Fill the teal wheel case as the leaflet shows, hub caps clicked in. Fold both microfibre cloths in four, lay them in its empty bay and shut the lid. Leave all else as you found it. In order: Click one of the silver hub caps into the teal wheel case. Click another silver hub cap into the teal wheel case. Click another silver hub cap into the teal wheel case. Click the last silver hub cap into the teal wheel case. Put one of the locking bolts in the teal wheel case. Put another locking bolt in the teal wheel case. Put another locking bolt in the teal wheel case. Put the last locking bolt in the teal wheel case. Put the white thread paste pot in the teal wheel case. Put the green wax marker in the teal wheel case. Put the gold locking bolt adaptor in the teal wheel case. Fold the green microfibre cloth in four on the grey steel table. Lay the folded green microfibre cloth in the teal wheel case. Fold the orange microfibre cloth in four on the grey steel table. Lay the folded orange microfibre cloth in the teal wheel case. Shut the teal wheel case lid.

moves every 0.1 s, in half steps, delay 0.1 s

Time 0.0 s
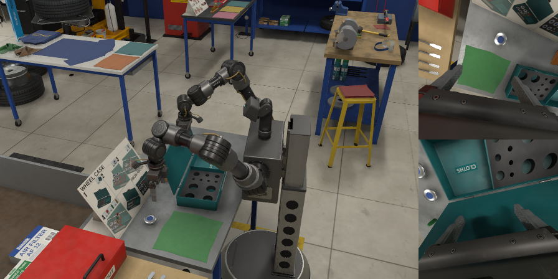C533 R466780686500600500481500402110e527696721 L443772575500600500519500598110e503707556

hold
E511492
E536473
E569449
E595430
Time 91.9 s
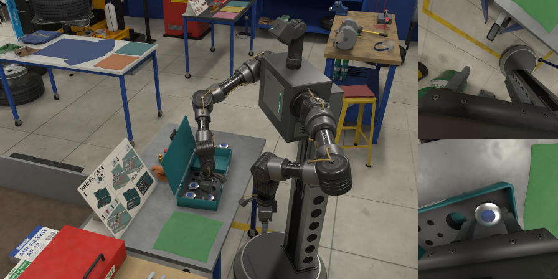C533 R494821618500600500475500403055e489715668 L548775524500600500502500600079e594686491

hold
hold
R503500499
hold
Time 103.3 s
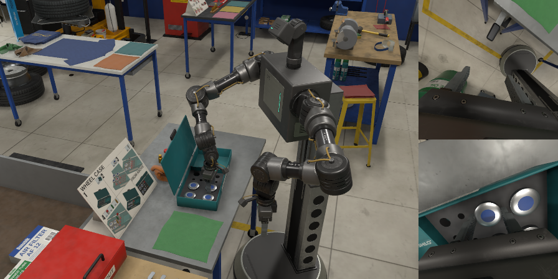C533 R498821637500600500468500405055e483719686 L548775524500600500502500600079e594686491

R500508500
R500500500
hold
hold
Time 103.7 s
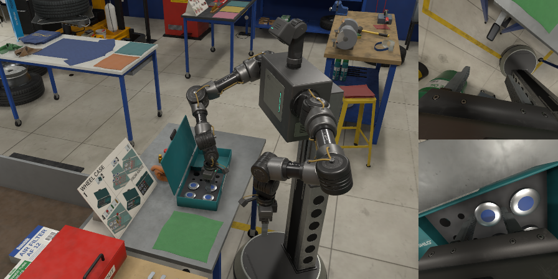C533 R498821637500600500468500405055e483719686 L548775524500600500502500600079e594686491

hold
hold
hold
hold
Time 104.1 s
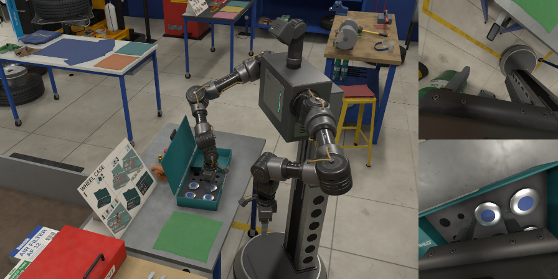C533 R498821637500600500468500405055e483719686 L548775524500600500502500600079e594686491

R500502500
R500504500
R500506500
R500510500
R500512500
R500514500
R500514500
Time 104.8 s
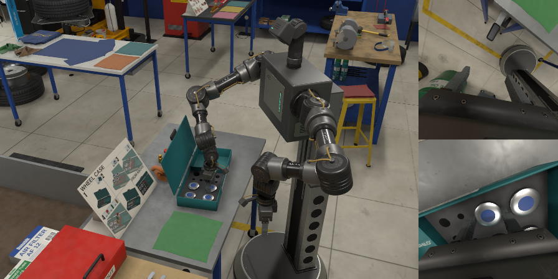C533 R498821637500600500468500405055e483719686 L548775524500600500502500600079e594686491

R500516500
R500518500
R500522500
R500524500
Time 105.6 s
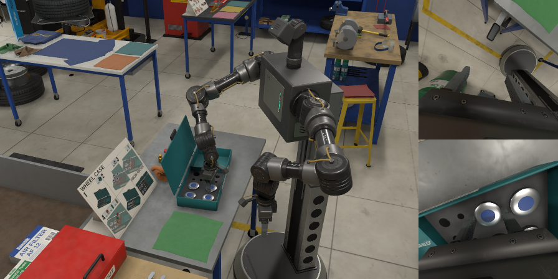C533 R498821637500600500468500405055e483719687 L548775524500600500502500600079e594686491

hold
hold
R500502500500500500510
hold
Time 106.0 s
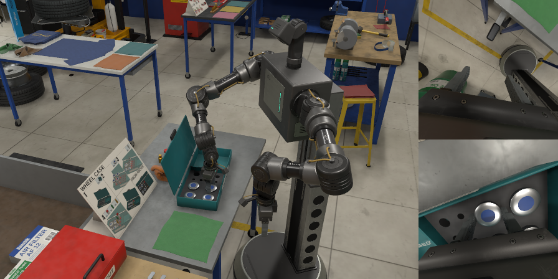C533 R498821637500600500468500405055e483719686 L548774524500600500502500600079e594686491

hold
hold
hold
hold
R500474500500500500497
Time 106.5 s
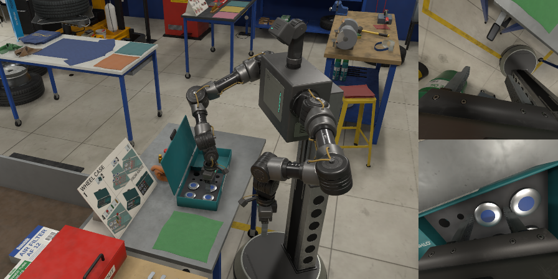C533 R498821637500600500468500405065e483719686 L548775524500600500502500600079e594686491

R499448502500502500500
R498428516500506500494
R499424538503514499492
R497440571503524499500
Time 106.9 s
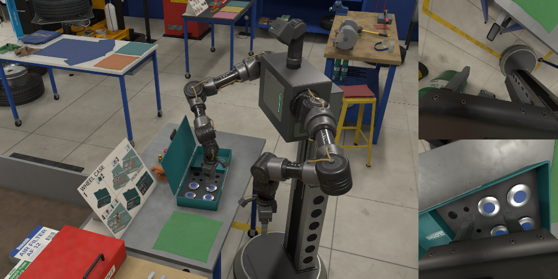C533 R497810639500600500465500406054e480713688 L548775523500600500502500600079e594686491

R499464597500534500497
R499480613500538500500
R499482613501538498500
R500484604501538498500
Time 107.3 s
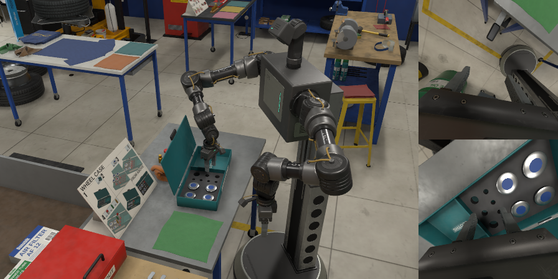C533 R497803659500600500444500417051e476707706 L548775524500600500502500600079e594686491

R503488597501538498497
R504492593502538501500
R505494591502538501500
R505496591500538500500
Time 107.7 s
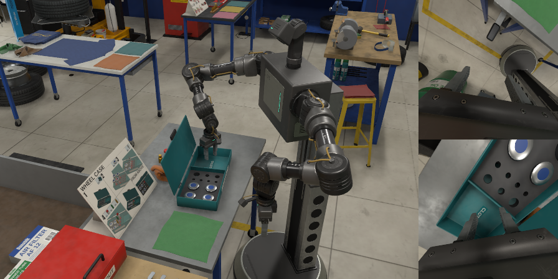C533 R498800679500600500423500436048e476706727 L548775524500600500502500600079e594686491

R507496592501538498500
R508496594500538500500e532484599
R508496594500538500496
R506496594500540500500
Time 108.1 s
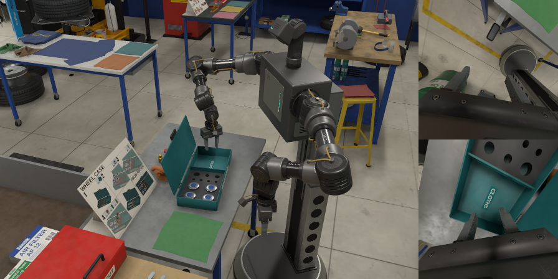C533 R499799698500600500409500459048e482704748 L548775524500600500502500600079e594686491

R507496592500540500495
R507496592500538500500
R506496594501538498500
R507496592501538498500
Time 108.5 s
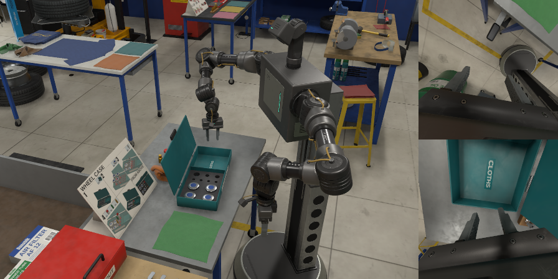C533 R501798718500600500401500487043e494701769 L548775524500600500502500600079e594686491

R506496594502538501500
R502496588502538501497
R495496585500540500500
R483496577500540500500
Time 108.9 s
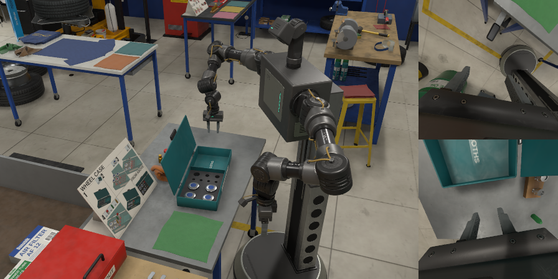C533 R501798734500600500401500511040e510697786 L548775524500600500502500600079e594686491

R475498570500540500500
R469500557503538497500
R472500543505536493500
R469498533503536491497e489494494
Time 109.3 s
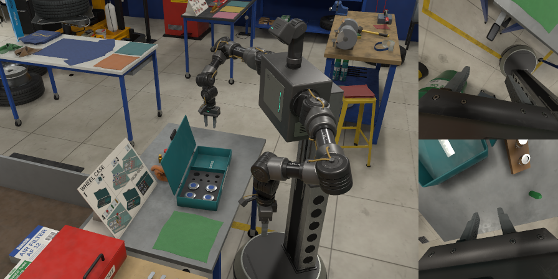C533 R496797750502600501409502542040e520694794 L548774524500600500502500600079e594686491

R466500528503538491500e481492489
R463500527505538491500
R461500524505538491500
R456500522503538491500
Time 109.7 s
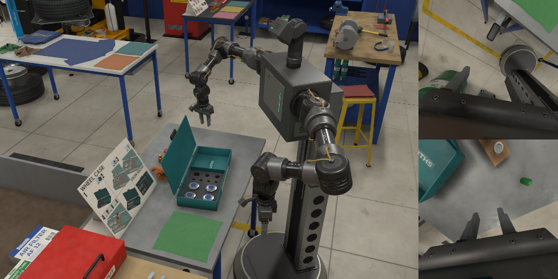C533 R489797756509600502424506565040e517693792 L548775524500600500502500600079e594685491

R452502521503538491500
R451502518503536491500
R450502516505536491500
R448500513505538491500
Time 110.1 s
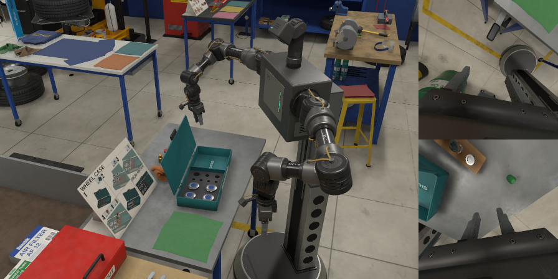C533 R480797760517599500445509583037e510694787 L548775524500600500502500600079e594685491

R451502512505538491497
R454502509503536491500
R458504504503536491500
R461506496505538491500
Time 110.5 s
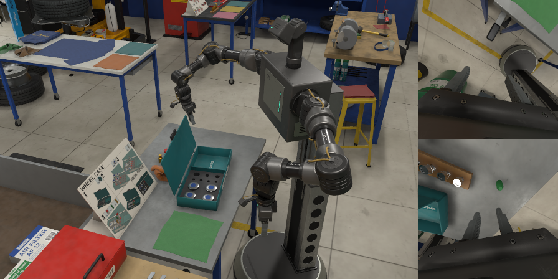C533 R469798762523597498470510595034e502696780 L548775524500600500502500600079e594685491

R464510487505536491500
R464518465507536492500
R463526444508536490500
R472532426510534491500e450528420
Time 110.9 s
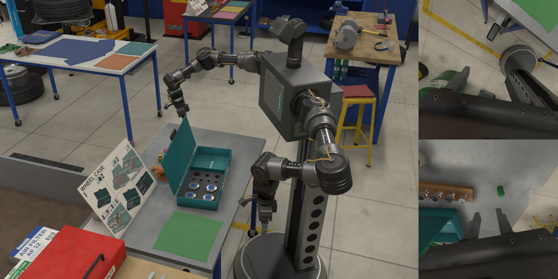C533 R462801758529596494497507600034e494700770 L548774524500600500502500600079e594685491

R481534418510530491500e460522424
R490528428506524494500
R495520449506516496500
R498508476503508499500
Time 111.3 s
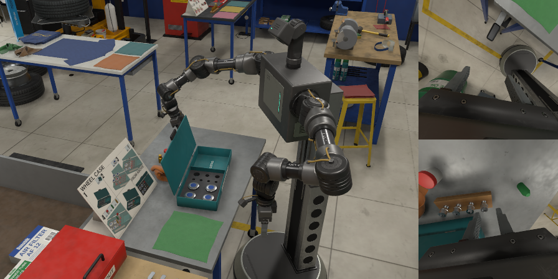C533 R458807742533594493517501599034e485706754 L548775523500600500502500600079e594686491

hold
hold
R500500500500500500500
R500500500
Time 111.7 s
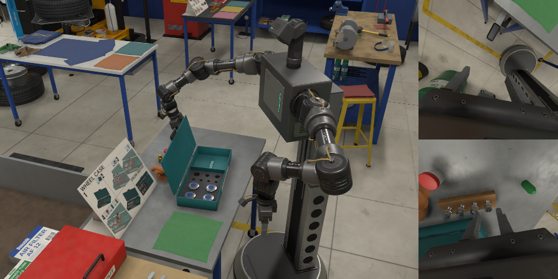C533 R458808741534594493519500598034e484707752 L548775524500600500502500600079e594686491

R503504499
R506512500
R511520500500500500496
R515528499
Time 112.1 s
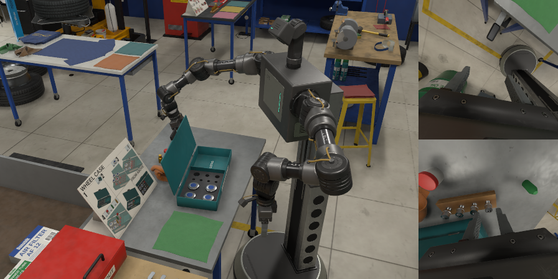C533 R459809740534594494519500598034e485708752 L548775524500600500502500600079e594686491

R518534498
R516536497
R512532496
R510524497
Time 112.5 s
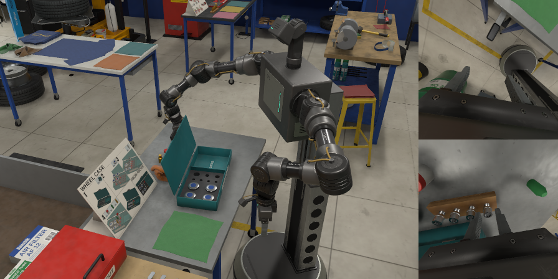C533 R462816740534594494519500598030e486712752 L548775524500600500502500600079e594686491

R504514499
hold
R500500500
hold
hold
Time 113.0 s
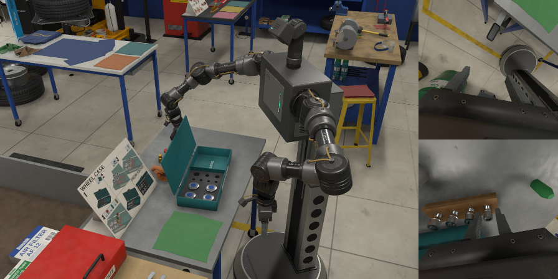C533 R463819740534594494519500598030e486714751 L548775524500600500502500600079e594686491

R500500500500500500470
hold
hold
hold
hold
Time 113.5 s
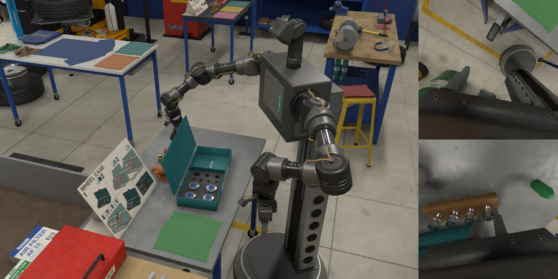C533 R463819740534594494519500598020e486714751 L548775524500600500502500600079e594686491

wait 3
R501494503
R501488503
R500480500
R500476500
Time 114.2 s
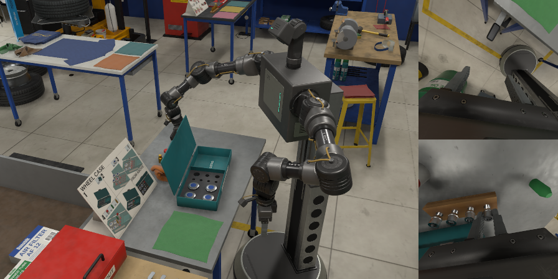C533 R463817740534594494519500598020e486713752 L548775524500600500502500600079e594686491

R500476500
R502476501
R502480501
R500486500
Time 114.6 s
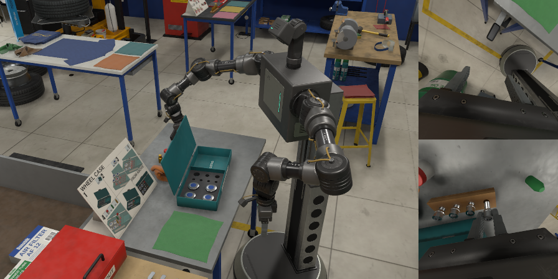C533 R463812740534594494519500598020e487710755 L548775524500600500502500600079e594686491

hold
hold
hold
R492476510
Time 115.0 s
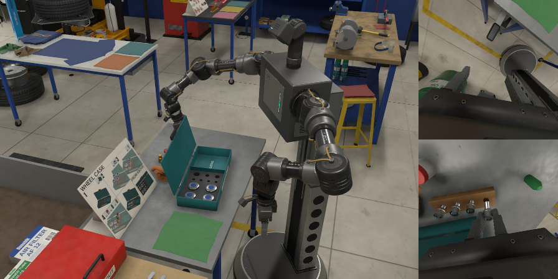C533 R463811740534594494519500598020e487709756 L548775524500600500502500600079e594686491

R487452523499498502500
R485442546497490503500
R492446569494480504500
R501456585491472507500
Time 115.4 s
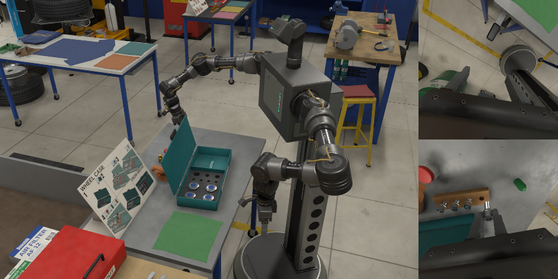C533 R460802746532594494514502599020e487704759 L548775524500600500502500600079e594686491

R512470585490466509500
R525482566491462512500
R534486542494462511500
R539490521494462511500
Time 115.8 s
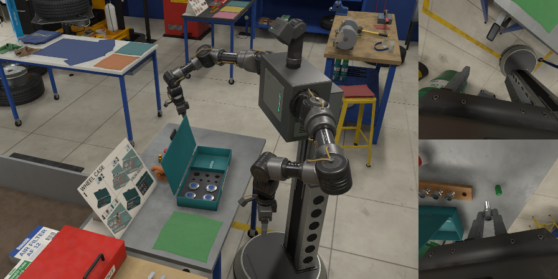C533 R463797762527596495489508599020e494697771 L548775524500600500502500600079e594686491

R538494505495462509500
R544498497497462509500
R546498491497462509500
R550498486495462509500
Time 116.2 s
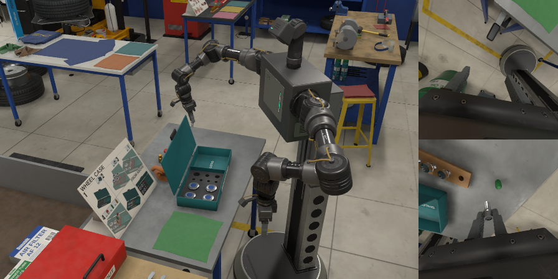C533 R472796763521598499462509592020e503693781 L548775524500600500502500600079e594686491

R553500483495462509500
R554500481497462509500e540490531
R552500481497462509500e533490525
R548500479495462509500
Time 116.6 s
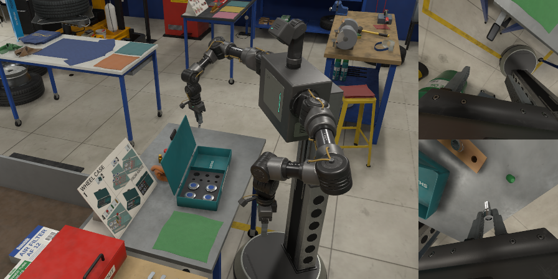C533 R483796759514599501437507577020e511692788 L548775524500600500502500600079e594686491

R544500478495462509500
R543502475497460509500
R538498471496460511500
R533500467496462511500
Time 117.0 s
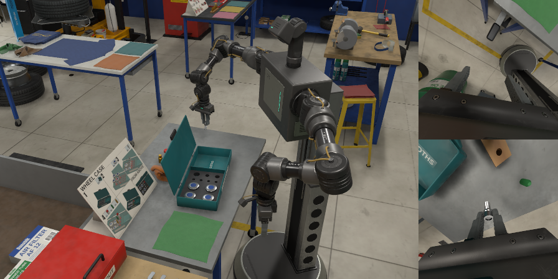C533 R492796754506600502418504556020e517691792 L548775524500600500502500600079e594685491

R530500464497462509500
R526500456500462506500
R523500449502460505500
R519500443505460504500
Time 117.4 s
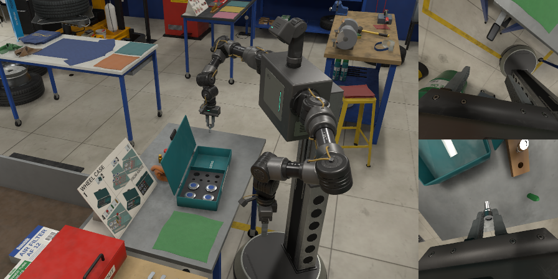C533 R498796746499600501405499532020e519692793 L548775524500600500502500600079e594685491

R512500436508460503500e434512455
R504500431508462503500e419508436
R495500426507462505500
R489500424507462505500
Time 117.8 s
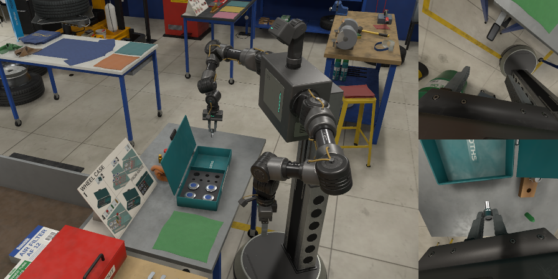C533 R500796733496600505400496503020e506695784 L548774524500600500502500600079e594686491

R490502422508460503500
R488500421508460503500
R487500419507460505500
R487500419507462505500
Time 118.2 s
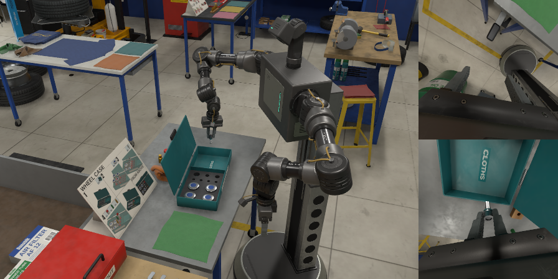C533 R497796717491599509404493474020e490698765 L548775524500600500502500600079e594686491

R487500419507462505500e447504383
R488500421507460505500e453494383
R486500421507460505500e461486379
R486500422508460503500e473490386
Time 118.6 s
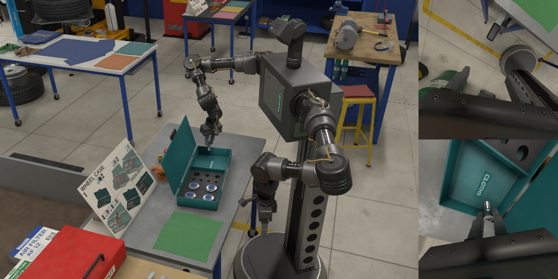C533 R494796700485598510415492448020e478699741 L548775524500600500502500600079e594686491

R484500422508462503500e483494396
R481504423507462505500
R475508423507462505500
R464512417509462505500
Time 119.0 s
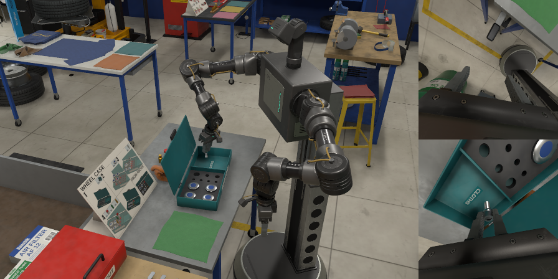C533 R491797684479597511433494426020e474697719 L548775524500600500502500600079e594685491

R453516408510462508500
R445520405512464509500
R445520416510468508500
R457516437506476506500
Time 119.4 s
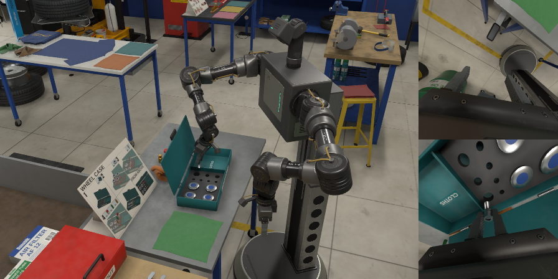C533 R481801665472595512455498411020e474700701 L548775524500600500502500600079e594686491

R469510457504484506500
R484506479503492503500
R493502495
hold
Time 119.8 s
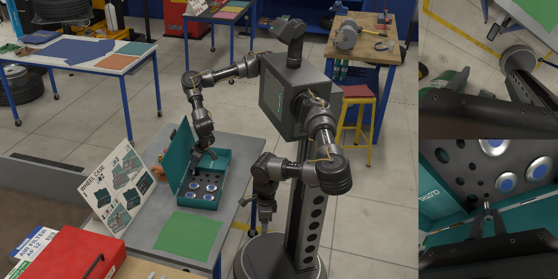C533 R475803657468594513464500407020e476701692 L548775524500600500502500600079e594686491

hold
R500498500
R500502500
R500512500
R499522502
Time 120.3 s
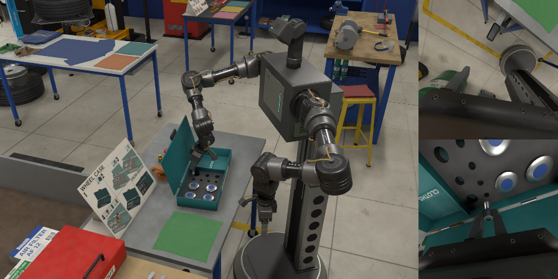C533 R475803657468594512464500407020e476701692 L548775524500600500502500600079e594686491

R499530502
R500530500
R500524500
R500512500
